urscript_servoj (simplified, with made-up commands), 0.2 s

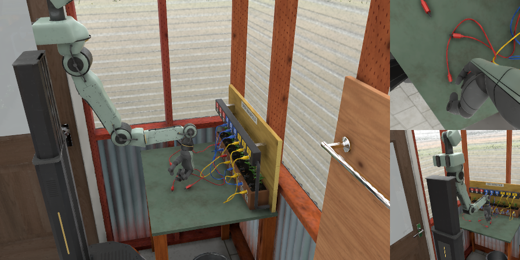R joints 4 16 79 -17 -108 -36, 461 -103 77, -70 -46 -54, 52 19 -84, 14, tips 22 33 128, 23 80 130, 8 52 89, -13 48 80. Torso joints 832. Base. Camera 287 -1622 1121, 17 88 -45, 98 -20 -2
servoj([0.0771, 0.2764, 1.3761, -0.2912, -1.8827, -0.6269])
rq_move(224)
set_thumb([0.022, 0.033, 0.128])
set_index([0.023, 0.080, 0.130])
set_middle([0.008, 0.052, 0.089])
set_ring([-0.013, 0.048, 0.080])
set_torso([0.832])
set_base([0.000, 0.000, 0.0000])

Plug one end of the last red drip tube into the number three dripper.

servoj([0.0824, 0.3277, 1.2680, -0.2275, -1.9027, -0.8685])
set_thumb([0.022, 0.032, 0.129])
set_middle([0.008, 0.053, 0.089])
set_base([0.000, 0.000, -0.0001])
